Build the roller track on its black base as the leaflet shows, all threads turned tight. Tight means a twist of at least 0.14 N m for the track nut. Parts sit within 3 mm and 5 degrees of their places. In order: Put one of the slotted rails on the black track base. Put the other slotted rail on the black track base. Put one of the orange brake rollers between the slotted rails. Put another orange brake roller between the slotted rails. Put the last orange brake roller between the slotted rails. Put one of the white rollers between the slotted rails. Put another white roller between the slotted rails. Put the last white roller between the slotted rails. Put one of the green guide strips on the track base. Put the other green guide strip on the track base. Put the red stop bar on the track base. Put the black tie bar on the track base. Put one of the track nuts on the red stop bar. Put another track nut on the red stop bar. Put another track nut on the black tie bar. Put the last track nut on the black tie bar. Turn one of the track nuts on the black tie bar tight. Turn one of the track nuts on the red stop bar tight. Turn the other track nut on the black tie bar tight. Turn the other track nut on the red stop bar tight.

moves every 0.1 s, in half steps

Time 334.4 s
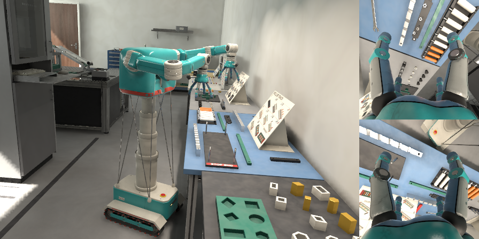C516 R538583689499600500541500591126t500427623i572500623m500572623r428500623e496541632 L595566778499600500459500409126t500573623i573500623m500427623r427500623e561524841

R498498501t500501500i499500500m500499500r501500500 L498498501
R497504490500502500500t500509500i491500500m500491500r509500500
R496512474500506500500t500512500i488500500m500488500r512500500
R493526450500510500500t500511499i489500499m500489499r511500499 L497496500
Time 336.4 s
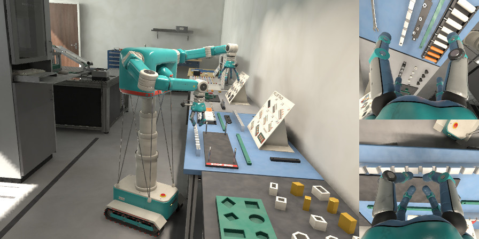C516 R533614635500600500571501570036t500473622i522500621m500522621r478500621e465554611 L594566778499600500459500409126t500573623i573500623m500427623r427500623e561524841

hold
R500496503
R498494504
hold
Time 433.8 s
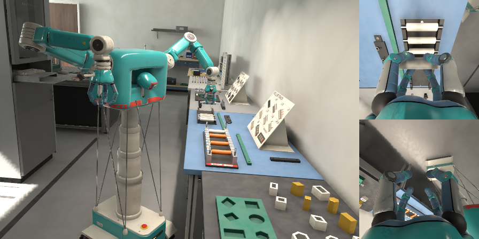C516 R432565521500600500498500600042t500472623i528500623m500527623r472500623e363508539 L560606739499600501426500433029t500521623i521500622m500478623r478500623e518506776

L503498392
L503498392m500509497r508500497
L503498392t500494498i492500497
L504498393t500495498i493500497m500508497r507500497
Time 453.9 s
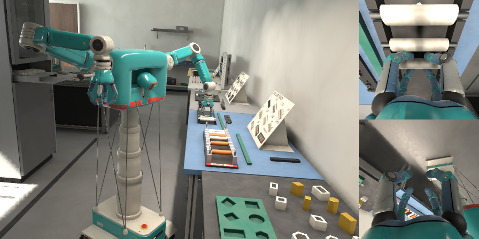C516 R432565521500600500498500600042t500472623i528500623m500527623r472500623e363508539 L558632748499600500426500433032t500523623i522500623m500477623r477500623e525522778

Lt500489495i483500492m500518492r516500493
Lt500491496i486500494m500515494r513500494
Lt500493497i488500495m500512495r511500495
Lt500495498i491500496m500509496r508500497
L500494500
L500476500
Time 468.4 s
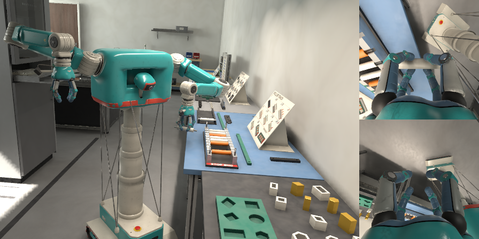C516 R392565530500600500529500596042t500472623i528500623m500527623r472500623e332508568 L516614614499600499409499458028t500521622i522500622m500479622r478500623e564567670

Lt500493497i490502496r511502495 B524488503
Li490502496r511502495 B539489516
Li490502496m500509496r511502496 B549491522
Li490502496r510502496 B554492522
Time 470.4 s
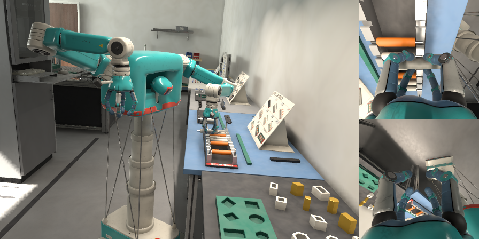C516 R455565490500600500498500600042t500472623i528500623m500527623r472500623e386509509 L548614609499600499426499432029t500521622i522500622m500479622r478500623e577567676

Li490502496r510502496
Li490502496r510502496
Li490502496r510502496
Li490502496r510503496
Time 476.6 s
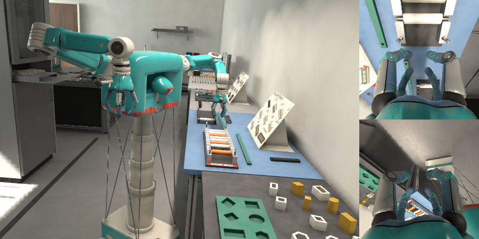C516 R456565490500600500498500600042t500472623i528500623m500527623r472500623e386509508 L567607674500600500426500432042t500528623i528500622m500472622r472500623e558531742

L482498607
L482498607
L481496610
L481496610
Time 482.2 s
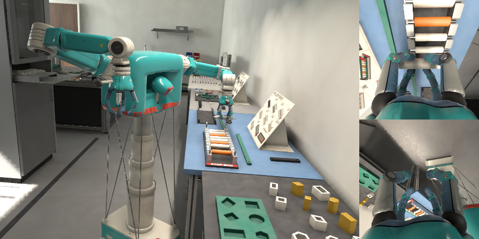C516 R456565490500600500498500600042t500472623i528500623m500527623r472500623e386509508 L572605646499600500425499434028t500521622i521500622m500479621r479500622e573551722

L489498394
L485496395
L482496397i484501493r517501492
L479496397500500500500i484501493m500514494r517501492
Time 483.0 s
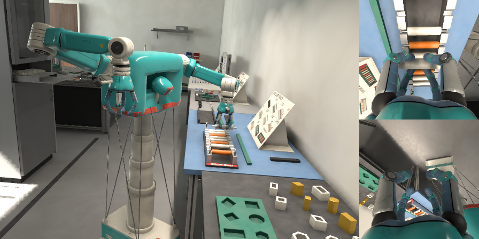C516 R456565490500600500498500600042t500472623i528500623m500527623r472500623e386509508 L564605601499600500425499434028t500521622i521500622m500479621r479500622e579561674

L476504403i485502493r517502492
L479514414t500487494i483502492m500516492r518502491
L486524436499500498500t500486493i481502490m500518491r520502489
L491532457i481502490r521502489
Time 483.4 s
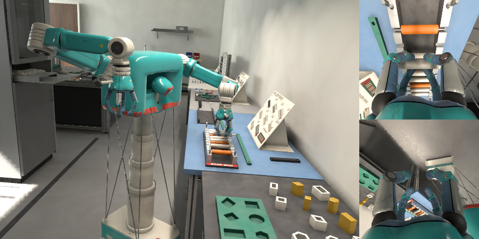C516 R456565490500600500498500600042t500472623i528500623m500527623r472500623e386509508 L560610584499600501425500433028t500521622i521500621m500479621r480500622e574561656

L494538475i481502490r521502489
L497542485i481502490m500519491r521502489
L497540492i481502490r521502489
L498532497i481502490r521502489
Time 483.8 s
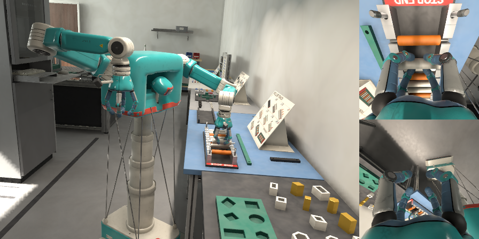C516 R456565490500600500498500600042t500472623i528500623m500527623r472500623e386509508 L560619580499600500425499433028t500521622i521500621m500479621r480500622e571565652

L498518501i481502490r521502489
Li481502490r521502489
Li481502490r521502489
Li481502491r521502490
L498498501i481502491r521502490
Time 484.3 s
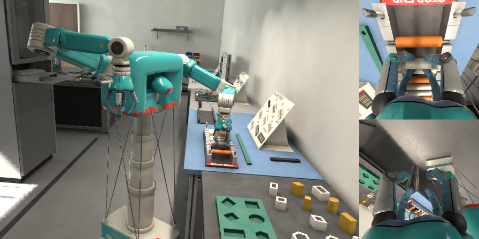C516 R456565490500600500498500600042t500472623i528500623m500527623r472500623e386509508 L560620581499600500425499433028t500521622i521500621m500479621r480500622e571566653

L498506504i481502491r521502490
L498516507500498500500i481502490r521502489
L498518507i481502491m500518491r520502489
L498518504i481502491r520502489
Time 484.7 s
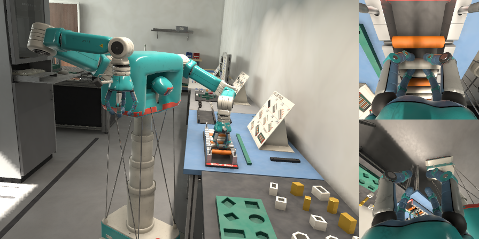C516 R456565490500600500498500600042t500472623i528500623m500527623r472500623e386509508 L559624581499600500426499433028t500521622i521500621m500479621r480500622e571568653

L498518501i481502491r520502490
L498516501i481502491r520502490
L498508501i481502491r520502490
Li481503491r520503490
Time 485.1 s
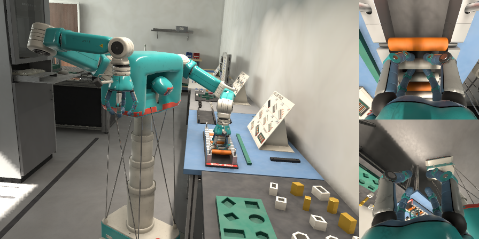C516 R456565490500600500498500600042t500472623i528500623m500527623r472500623e386509508 L559627581499600500426499433028t500521622i521500621m500479621r480500622e570569654

Li482503491r520503490
Li482503491r520503490
Li482503491r520503490
Li481503491r520503490
Li481503491r520503490
Li481503491r520503490
L497498500i482503491r520503490
Li482503491r520503490
Li482503491r520503490
Li482503491r520503490
Lt500493497i490502496m500509496r510502496
L498496501t500499500i499500500m500501500r501500500
Lt500501500i501500500m500499500r499500500
Lt500503500i502500500m500498500r498500500
Li502500500m500498500
hold
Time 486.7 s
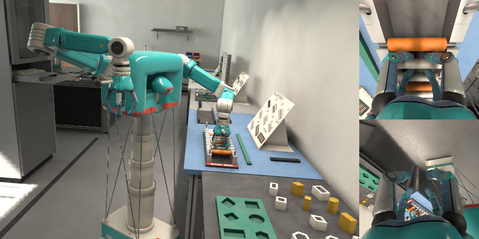C516 R456565490500600500498500600042t500472623i528500623m500527623r472500623e386509508 L559627581499600500426499433034t500524622i524500622m500477622r477500623e570569653

Lr499500500
Lr499500499
Li500500499m500499499
hold
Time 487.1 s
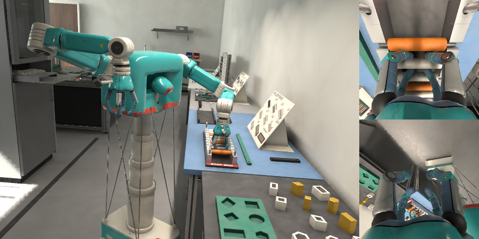C516 R456565490500600500498500600042t500472623i528500623m500527623r472500623e386509508 L559627581499600500426499433035t500525622i524500622m500476622r476500622e570569653

L498486501
L498466501
L501440509i500500501m500499501r498500501e510482507
L504418522t500502500i502500501m500498501r497500501
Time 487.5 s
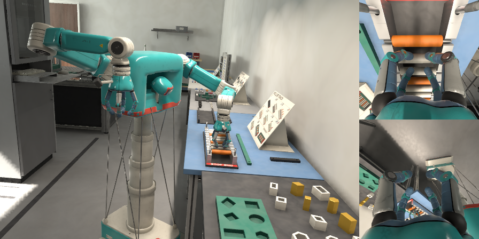C516 R456565490500600500498500600042t500472623i528500623m500527623r472500623e386509508 L559620582499600500426499433036t500525622i524500621m500475621r475500622e571567654

L506420545501492502500t500500501i501500501m500499501r500500501
L509438570501478502500t500496499i495500499m500505499r506500498
L512462591500468500500t500500501i499500500m500500501r501500500
L514480601502468499500t500502501i502500501m500498501r498500501
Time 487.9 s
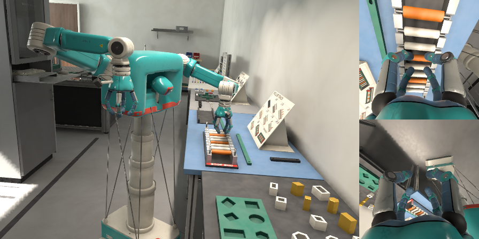C516 R456565490500600500498500600042t500472623i528500623m500527623r472500623e386508508 L561607596499600500436499423033t500523622i523500622m500476622r477500622e577563667

L515492605502468499500
L513498607501470502500
L515498608501470502500
L516498607500470500500
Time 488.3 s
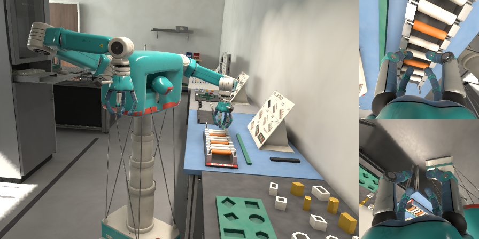C516 R456565490500600500498500600042t500472623i528500623m500527623r472500623e386508508 L565607619500600500455500411039t500526623i526500623m500474623r474500623e579562690

L516498607500470500500e484492611
L515498605501470502500
L516498607501468502500
L516498607502468499500
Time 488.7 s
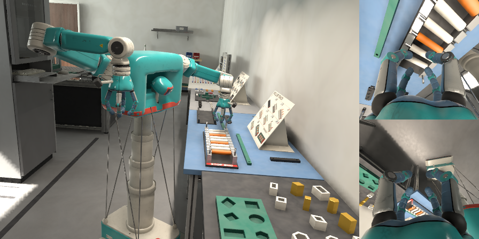C516 R456565490500600500498500600042t500472623i528500623m500527623r472500623e386509508 L569607642500600500477499403039t500526623i526500623m500473623r474500623e574559714

L516500607502468499500
L516500607501470502500
L516500607501470502500
L517498609500468500500
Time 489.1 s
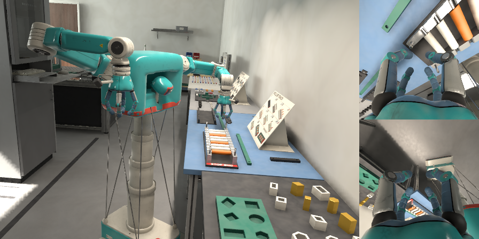C516 R456565490500600500498500600042t500472623i528500623m500527623r472500623e386509508 L572607665499600500500500400039t500526623i526500623m500473623r474500623e563545736

L517498609500468500500
L517498609500468500500
L517498609500468500500
L516496607500470500500
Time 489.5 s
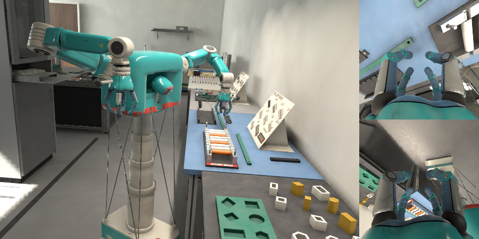C516 R456565490500600500498500600042t500472623i528500623m500527623r472500623e386509508 L576608688499600500524500403039t500526623i526500623m500473623r474500623e550520746

L517496609502470499500
L517496609502470499500
L519496610502470499500
L517496609502470499500
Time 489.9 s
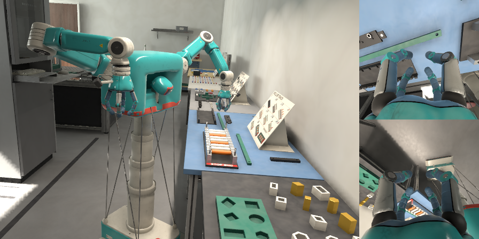C516 R456565490500600500498500600042t500472623i528500623m500527623r472500623e386509508 L579608711499600500545501411039t500526623i526500623m500473623r474500623e542501742

L515498608502468499500
L513500609502468499500
L512516598500472500500
L511540579500478500500
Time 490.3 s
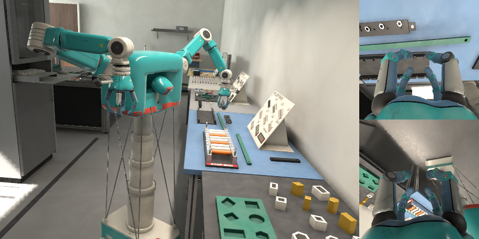C516 R456565490500600500498500600042t500472623i528500623m500527623r472500623e386509508 L583609733499600500564501423039t500526623i526500623m500473623r474500623e539498742

L508554551500486500500
L502552526
L499534508
L498514501
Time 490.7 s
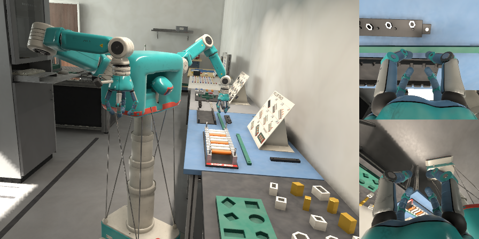C516 R456565490500600500498500600042t500472623i528500623m500527623r472500623e386509508 L584620740499600499569501428039t500526623i526500623m500473623r474500623e543507745

hold
hold
hold
L499516498
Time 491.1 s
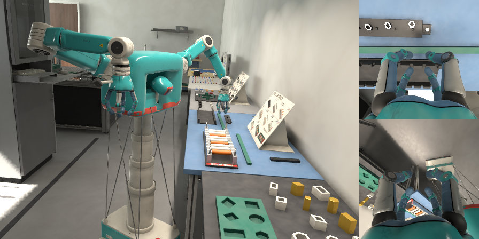C516 R456565490500600500498500600042t500472623i528500623m500527623r472500623e386509508 L584620740499600500569501428039t500526623i526500623m500473623r474500623e543507745

L499538498
L499556498
L499560498
L498552497
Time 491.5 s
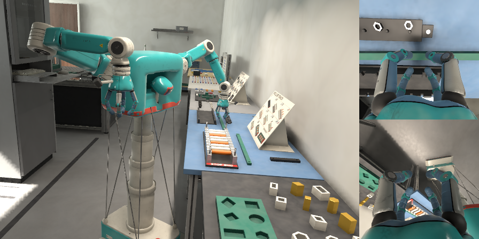C516 R456565490500600500498500600042t500472623i528500623m500527623r472500623e386509508 L584631740499600500569501428039t500526623i526500623m500473623r474500623e546516748

L499538498
L500520500499500498500
hold
hold
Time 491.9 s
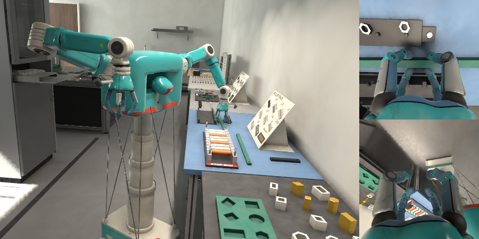C516 R456565490500600500498500600042t500472623i528500623m500527623r472500623e386509508 L584637739499600499569500428039t500526623i526500623m500473623r474500623e546521749

Lt500496500i496500500m500503500r504500500
Lt500495500m500504500r505500500
Lt500495500i495500500m500504500r505500500
Lt500495500i495500500m500504500r505500500
Lt500500499m500504500r501500500
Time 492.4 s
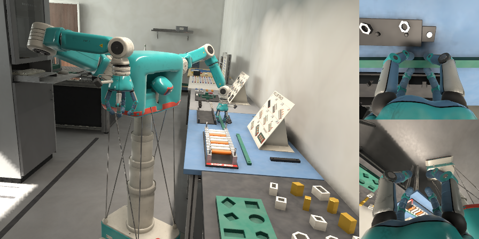C516 R456565490500600500498500600042t500472623i528500623m500527623r472500623e386509508 L584637739499600499569500428030t500521624i522500623m500477623r478500624e546521749

Lt500498499i498500499m500501499r503500499
Lt500487494i484500492m500516492r518500491
Lt500478489i472500483m500527484r530500482
Lt500476487i469500480m500531481r532500479
Lt500479488i472500482m500528483r530500481
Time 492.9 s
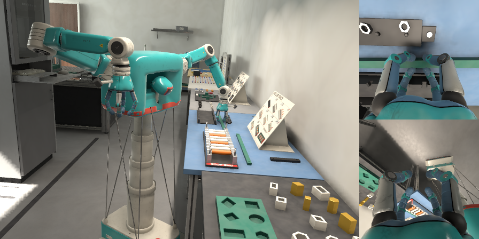C516 R456565490500600500498500600042t500472623i528500623m500527623r472500623e386509508 L584637739499600499569500428025t500519623i519500622m500480622r480500622e546521749

Lt500481489i473500484m500526485r528500483
Lt500482490i475500485m500525486r527500484
Li476500486m500524487r526500485
L500494500t500483491i477500487m500523488r525500486
L500478500
L500454500
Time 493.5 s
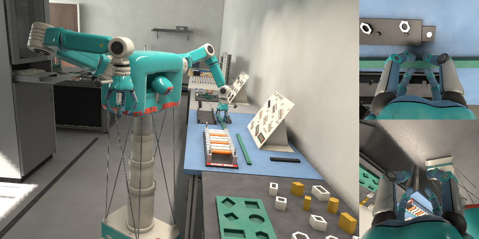C516 R456565490500600500498500600042t500472623i528500623m500527623r472500623e386509508 L584635739499600499569500428025t500519622i519500622m500480622r480500623e546520749

L499428496t500484491m500522488r524500486
L498410487
L496406468500498500500i478500488r524500487
L494416445498496501500
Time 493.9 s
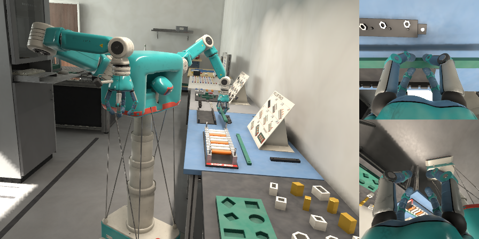C516 R456565490500600500498500600042t500472623i528500623m500527623r472500623e386509508 L583618736500600499569500428025t500519622i519500622m500480622r480500622e542505744

L494440420500494503500i477500487r525500486
L490460405501494502500e497486492
L491476400500494500500
L495480395500494500500
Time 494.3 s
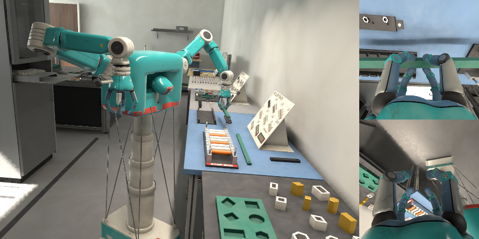C516 R456565490500600500498500600042t500472623i528500623m500527623r472500623e386508508 L582609717499600500572501431025t500519622i519500622m500480622r480500622e541500742

L501484396500488503500
L508484395498484501500
L516482397500480500500
L522480397500478500500t500483491m499523487
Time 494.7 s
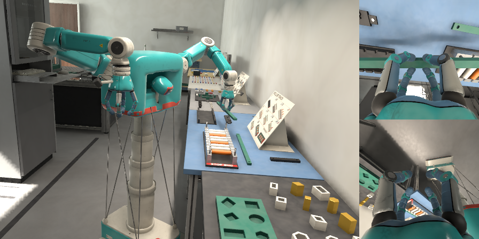C516 R456565490500600500498500600042t500472623i528500623m500527623r472500623e386508508 L583605695499600501579502439025t500519622i519500622m500480622r480500622e548514746

L531480400500476500500
L535480402500474500500e566624464
L541480403500472500500e568600440
L543482407499470498500e564576428
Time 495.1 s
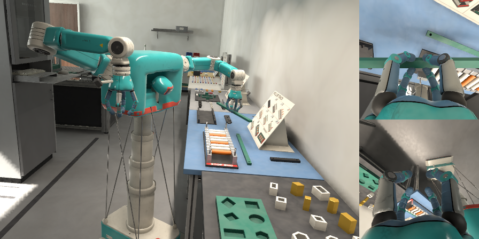C516 R456565490500600500498500600042t500472623i528500623m500527623r472500623e386508508 L591601674499600500589501455025t500519622i519500622m500480622r480500622e561540739

L544484408499470498500
L547482411502470499500
L548482413502470499500
L543486419499472498500m499523488
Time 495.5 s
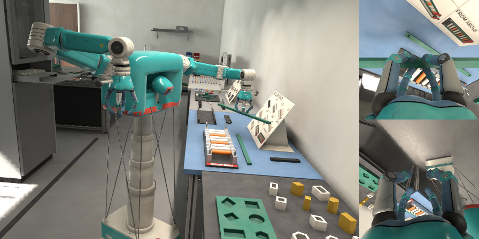C516 R456565490500600500498500600042t500472623i528500623m500527623r472500623e386509508 L601598654499600501597501477025t500519622i519500622m500480622r480500622e573551721

L529500444499480498500
L516512471499490498500
L506510488499496498500
L500502497
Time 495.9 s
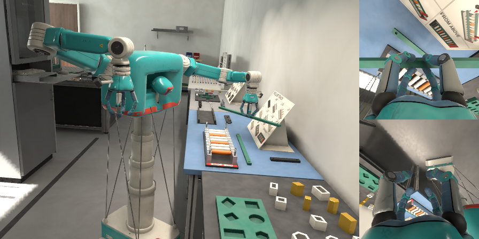C516 R456565490500600500498500600042t500472623i528500623m500527623r472500623e386509508 L606599646500600500599500487025t500519622i519500622m500480622r480500622e576554712

Lm499523488
Lm499523488
Lm499523488
Lt500484492m499523488 B500500495
Lm499523488 B500500486
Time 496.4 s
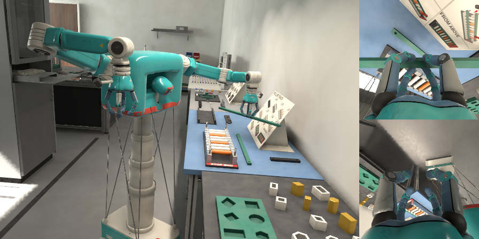C516 R455565490500600500498500600042t500472623i528500623m500527623r472500623e386509509 L606599646500600500599500486025t500519622i519500622m500480622r480500622e577554712

Lm499523488 B500500473
R494496502 L497494500i478500488m499522488 B500499462
Lm498522488 B500498454
L500498497m498522488 B500497446
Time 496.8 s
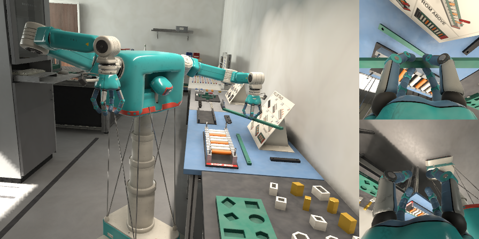C516 R442564492500600500508500600042t500472623i528500623m500527623r472500623e374508517 L607599632500600500597500477025t500519622i519500622m500480622r480500622e585554700

R500500500 Lm498522488 B500496438
Lm498522488 B500495432
R497498500 Lm498522488 B500493427
L499498498m498522488 B500491423
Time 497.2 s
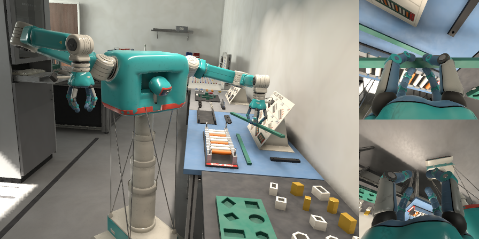C516 R417565499500600500527500596042t500472623i528500623m500527623r472500623e355508537 L606599604500600500591500459025t500519622i519500622m500480622r480500622e597554676

Lm498522488 B500489419
R498498501 L499496498m498522488 B501486421
Lm498522488 B501484423
Lm498522488 B501482428
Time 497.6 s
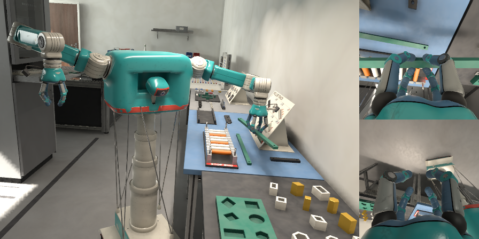C516 R387565514500600500550500587042t500472623i528500623m500527623r472500623e337508566 L596599569500600500578500437025t500519622i519500622m500480622r480500622e606554641

Lm498522488 B500480433
Lm498522488 B499477439
L500498503m498522488 B499475444
Lm498522488 B499473448
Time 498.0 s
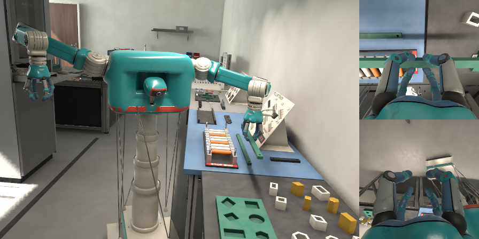C516 R368565531500600500566500575042t500472623i528500623m500527623r472500623e329508591 L583599544500600500564500423025t500519622i519500622m500480622r480500622e607554612

Lm498522488 B498472457
R502498499 L501496502m498522488 B498470469
Lm498522488 B497469474
Lm498522488 B497467485
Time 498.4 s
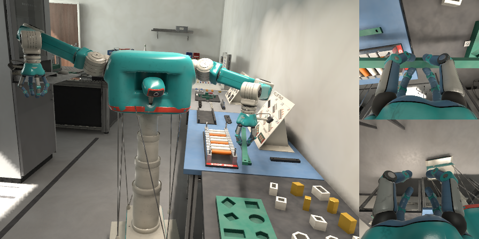C516 R359565540500600500574500568042t500472623i528500623m500527623r472500623e327508605 L575599531500600500555500417025t500519622i519500622m500480622r480500622e605554596

Lm498522488 B495467492
R500496503 L500496503m498522488 B488466501
R501496504 L502496506m498522488 B475467504
Lm498522488 B461470493
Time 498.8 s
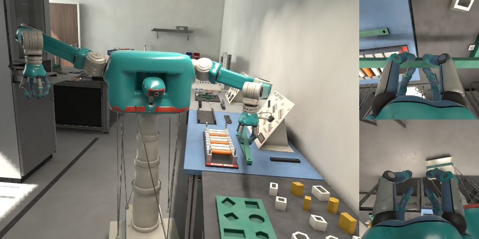C516 R362565539500600500571500571042t500472623i528500623m500527623r472500623e327508603 L578600538500600500559500419025t500519622i519500622m500480622r480500622e605554606

Lm498522488 B450471495
Lm498522488 B442472501
Lm498522488 B436474504
Lm498522488 B432476506
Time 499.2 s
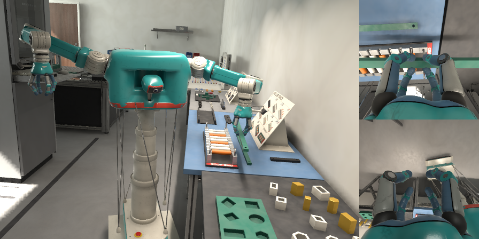C516 R362565555500600500566500575042t500472623i528500623m500527623r472500623e323508616 L578599568500600500564500423025t500519622i519500622m500480622r480500622e601554637

Lm498522488 B433478505
L500496503m498522488 B438480503
Lm498522488 B445482501
Lm497522488 B455483498
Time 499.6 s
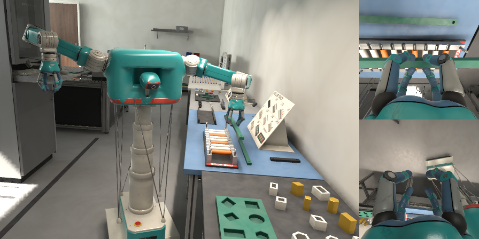C516 R362565572500600500561500579042t500472623i528500623m500527623r472500623e319508630 L577599600500600500569500428025t500519622i519500622m500480622r480500622e595554670

L500498497502500499500m497522488 B467483492
Lm497522488 B481484486
Lm497522488
R504500492 Lm497522488
